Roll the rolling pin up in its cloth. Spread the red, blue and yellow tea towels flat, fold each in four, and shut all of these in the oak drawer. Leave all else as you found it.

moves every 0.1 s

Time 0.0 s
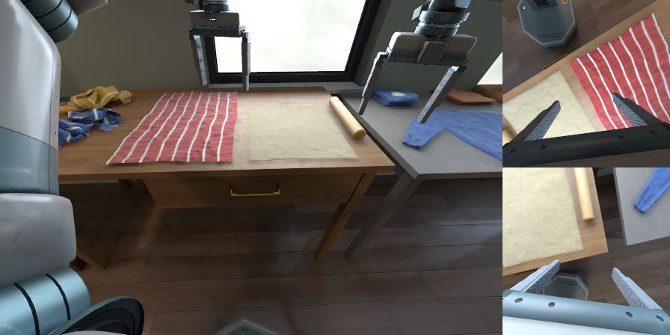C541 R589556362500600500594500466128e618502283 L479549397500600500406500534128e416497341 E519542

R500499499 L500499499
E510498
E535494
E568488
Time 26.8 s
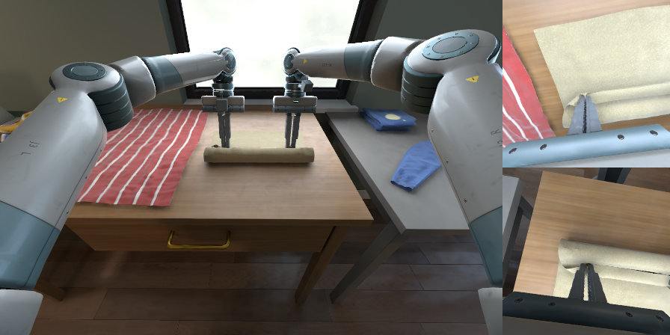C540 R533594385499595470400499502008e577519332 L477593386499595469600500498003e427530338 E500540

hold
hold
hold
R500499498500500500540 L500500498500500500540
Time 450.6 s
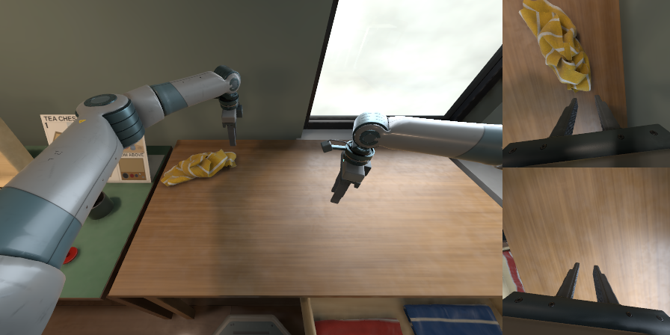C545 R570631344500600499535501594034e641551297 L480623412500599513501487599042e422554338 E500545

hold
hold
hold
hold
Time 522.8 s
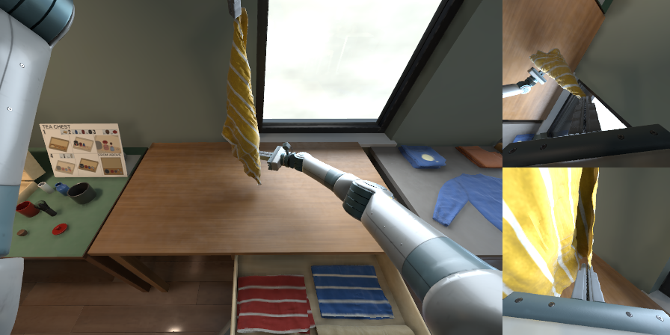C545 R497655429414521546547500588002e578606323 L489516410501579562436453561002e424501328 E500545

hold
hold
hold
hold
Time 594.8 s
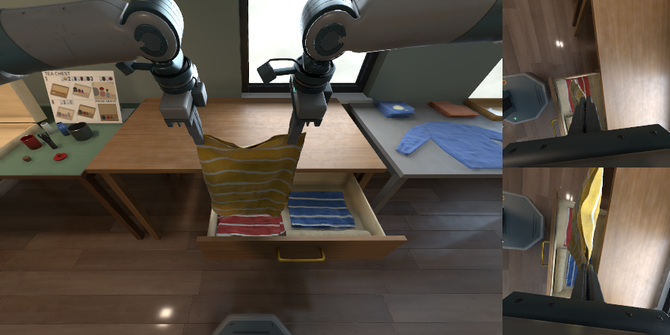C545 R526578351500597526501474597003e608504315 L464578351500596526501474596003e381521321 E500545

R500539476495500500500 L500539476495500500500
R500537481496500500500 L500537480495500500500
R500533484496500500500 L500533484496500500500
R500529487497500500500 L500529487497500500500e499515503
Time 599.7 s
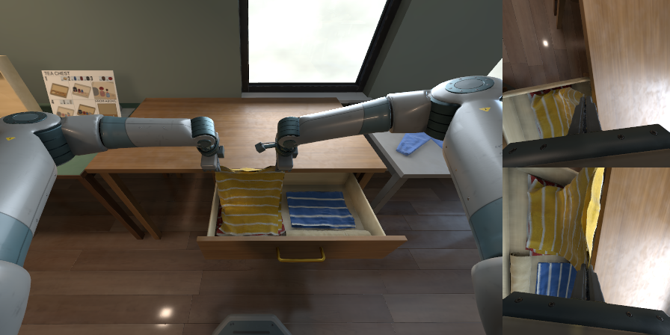C545 R527639387501593538501462593003e599544332 L464639388500593538501462593003e388558330 E500545

R501522515503500500500 L500522514503501500500
R501519512 L500519511
R500514508 L500514508502500500500
R500510505502500501500 L500510506
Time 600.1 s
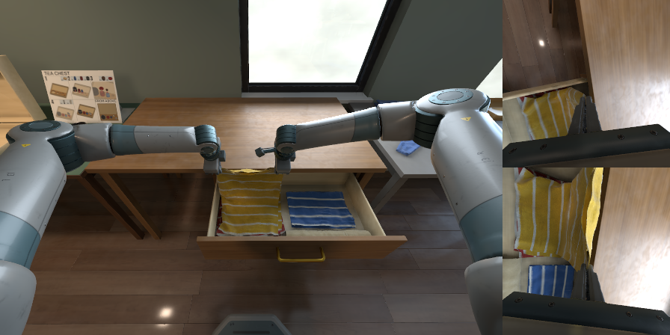C545 R527647392501592540501460592003e597549333 L464647392500592540502460592003e390563330 E500545

R500505503 L500505503
R501502501501500500500
hold
L500499499
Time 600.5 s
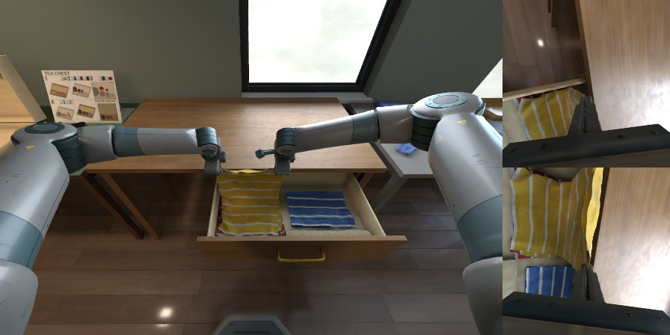C545 R527649393501591541501459591003e597551333 L464648393500591540501460591003e390564330 E500545

hold
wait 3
R500499500 L501498500
hold
hold
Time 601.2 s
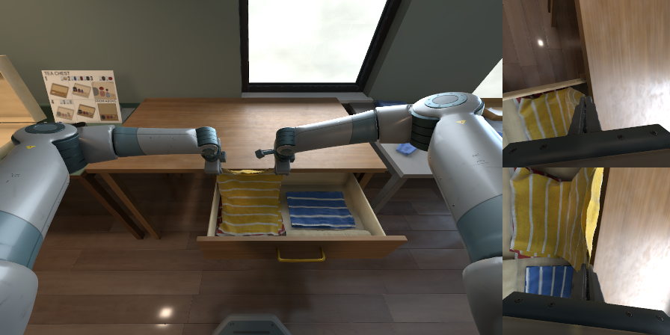C545 R527649393501591541501459591003e597551333 L465648394500592540501460592003e391564330 E500545

L500499499
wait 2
R500502498 L500503498
R500506497499500500500 L500506497499500500500
R500512495498500500500 L500512495498500500500
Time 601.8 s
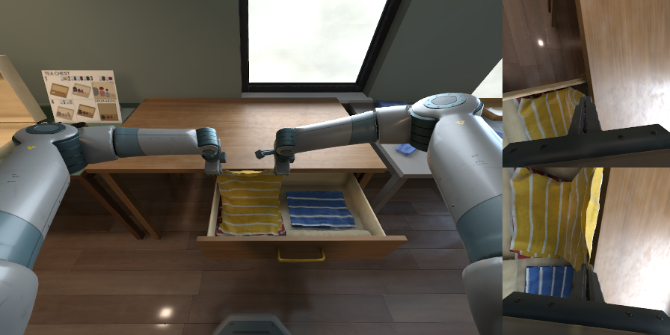C545 R527650393501592540501460591003e596551333 L465649393500592540501460592003e391565330 E500545

R500516493497500500500 L500516493497500500500
R501520489496500500500e494511502 L500520490496500500500
R501522486495500500500 L501522486495500500500
R500521481494500500500 L501521481494500500500
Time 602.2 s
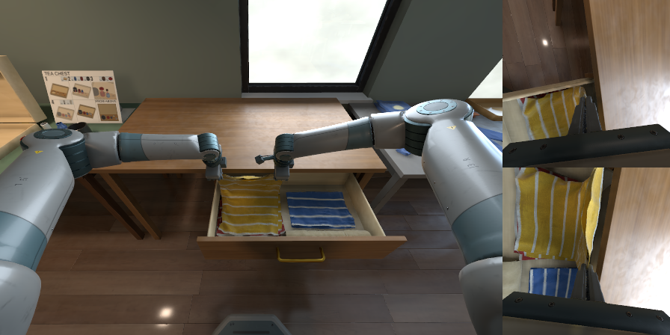C545 R527657390501593536501464593003e595555333 L465657391500593536501464593003e392569330 E500545

R500520476493500500500 L500520476494500500500
R500516473494500500500 L499516474494500500500
R500514472494500500500 L499514472494500500500
R500513471494500500500 L500513471494500500500
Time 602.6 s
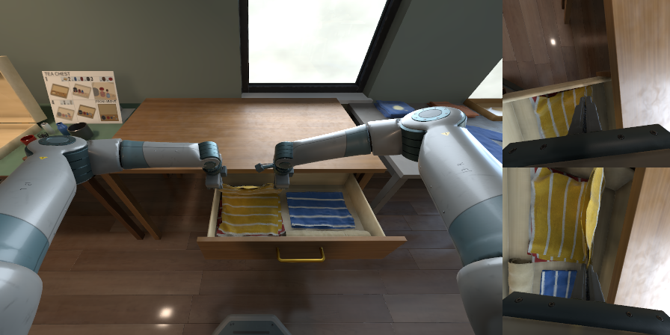C545 R527663382501596529501471596003e596559333 L464663382500596529501471596003e391572329 E500545

R501514472494500500500 L500513472494500500500
R501515473495500500500e501509499 L500515473494500500500
R501517475495500500500e500509499 L500517474495500500500e499508498
R500518475495500500500e500511499 L500519475496500500500
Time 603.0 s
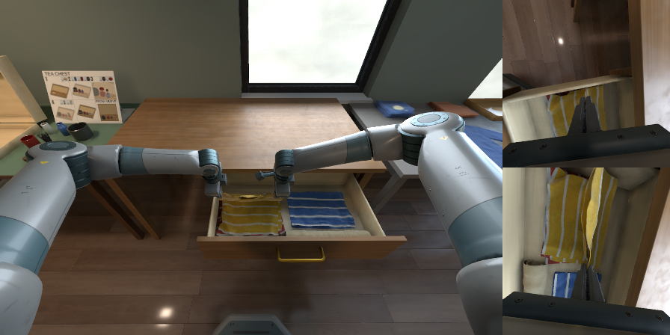C545 R527669373501597523501477597003e597561332 L464668373500597522501478597003e390575328 E500545

R500519476495500500500e499513499 L500519476496500500500
R500520477496500500500e498514499 L500520477495500500500
R500521479496500500500 L500521479495500500500
R500522480496500500500 L500522480
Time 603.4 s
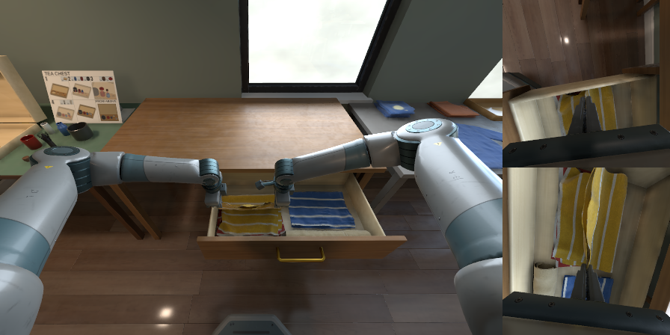C545 R527676365501598518501482598003e596566332 L464676366500598517501483598003e390578327 E500545

R500523481 L500523481497500500500
R500523483498500500500 L501523483
R500522484 L501522485
R500520488499500500500 L500520487499500500500
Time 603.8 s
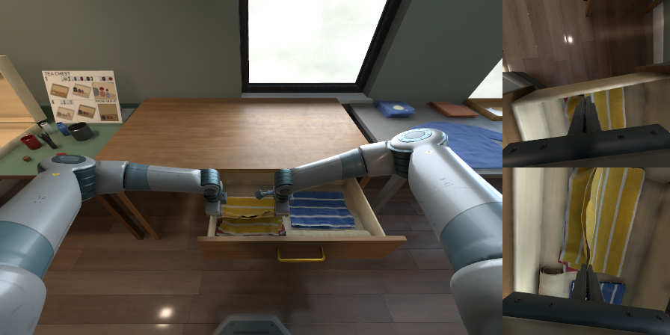C545 R527684359501599515501485599003e596571331 L464684360500599515501485599003e390584325 E500545

R500517490 L500517490
R500513493 L500513493
R500509494 L500509494
R500505496 L500505496
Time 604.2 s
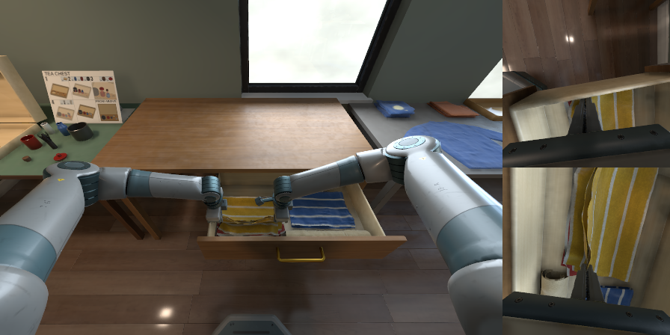C545 R527689357501599514501486599003e595576330 L464689357500599514501486599003e390587324 E500545

hold
hold
hold
hold
R501499500500500500523 L501499499500500500523
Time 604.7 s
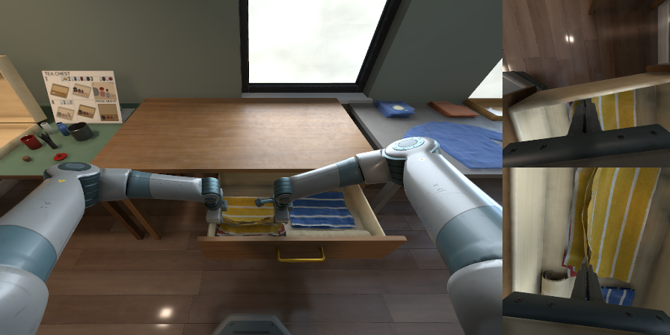C545 R527690356501599514501486599003e595576330 L464690357500599514501486599003e390588324 E500545

hold
hold
R500499499 L500499500
hold
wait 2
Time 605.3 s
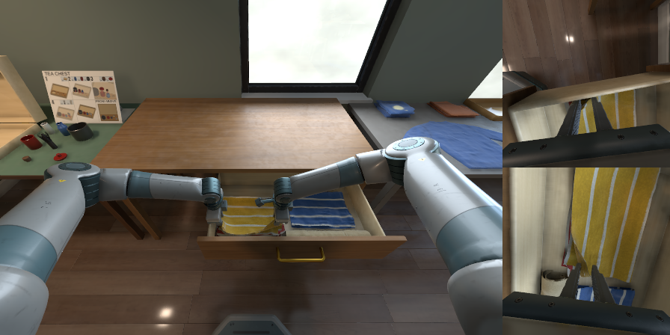C545 R527690356501599514501486599026e595576330 L464690357500599514501486599026e390588324 E500545

R500496496 L500495496
R500492492 L500491492
R500486487499500500500e504490501 L500486487499500500500
R500482483498500500500e506487501 L500482483498500500500
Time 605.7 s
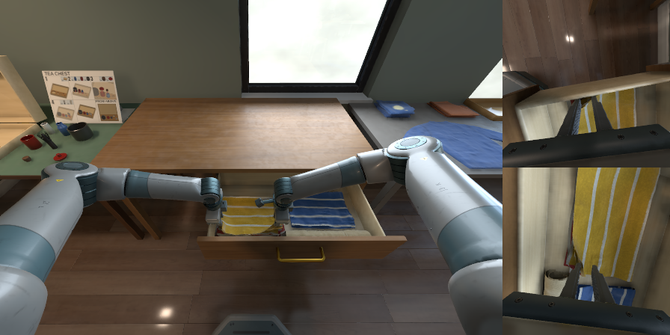C545 R527688354500599514501486599026e596575330 L464688355500599514501486599026e389587324 E500545

R501476482496500500500e505482502 L500476482496500500500
R501470483496500500500 L500470484496500500500
R500464488496500500500 L500465487496500500500e494478504
R500462491496500500500 L500462491496500500500
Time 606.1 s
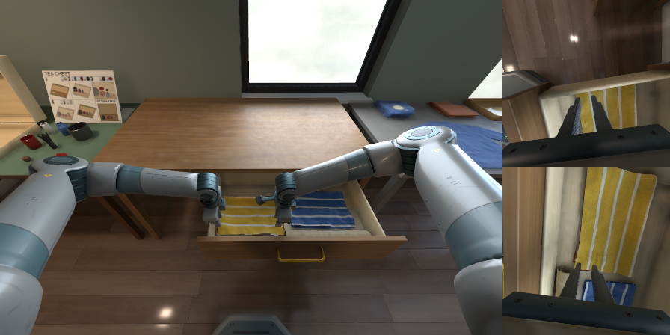C545 R527678349500599510501490599026e599568331 L464678350500600510501490599026e387581324 E500545

R500461494 L500461494
R500461496498500500500 L500461497498500500500
R500461497498500500500 L500461498498500500500
R500461499 L500461498
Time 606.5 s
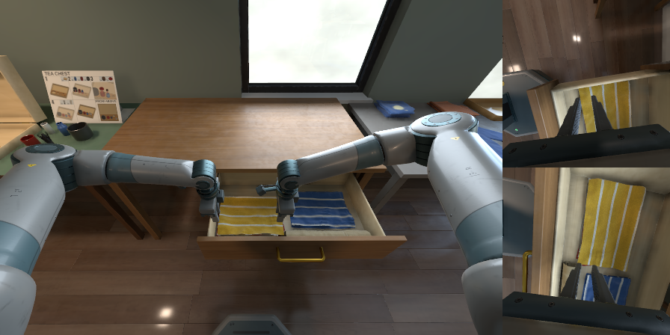C545 R527665348500600507501493600026e601559331 L464665348500600507501493600026e384574325 E500545

R500461499 L500460499
R500462499499500500500e503474499 L500461499e498487501
R500464499 L500464499e499477503
R500469499 L500469499499500500500
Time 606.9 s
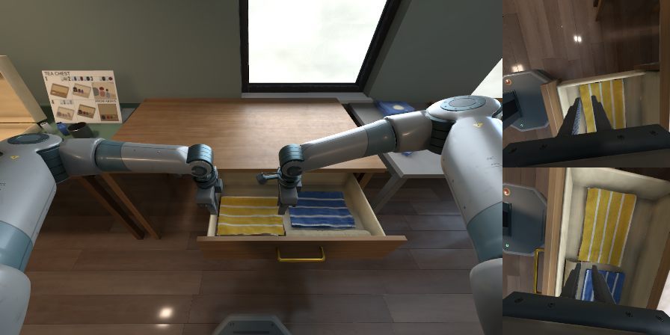C545 R527652348500600506501494600026e603550330 L464652348500600506501494600026e383567326 E500545

R500475499499500500500 L500475500
R500482499 L500482499
R500489500 L500489499
hold
